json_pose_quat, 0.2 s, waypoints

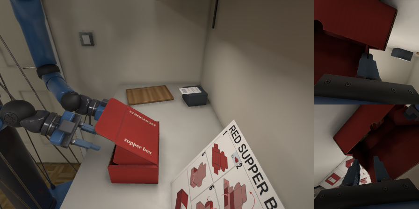R 436 -126 150, 85 15 -50, 14 86 50, 36. L 481 52 113, 93 11 -36, -17 98 -14, 2. Base. Camera 657 -509 518, -9 86 -51, 100 10 -1
{"right": {"position": [0.436, -0.126, 0.150], "rotation": [0.462, 0.189, 0.845, 0.192], "gripper": 0.036}, "left": {"position": [0.481, 0.052, 0.113], "rotation": [0.564, -0.110, 0.818, -0.011], "gripper": 0.002}, "base": [0.000, 0.000, 0.000]}

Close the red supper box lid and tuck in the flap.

{"right": {"position": [0.420, -0.108, 0.165], "rotation": [0.367, 0.283, 0.838, 0.290]}, "left": {"position": [0.482, 0.052, 0.112], "rotation": [0.566, -0.110, 0.817, -0.012], "gripper": 0.000}}
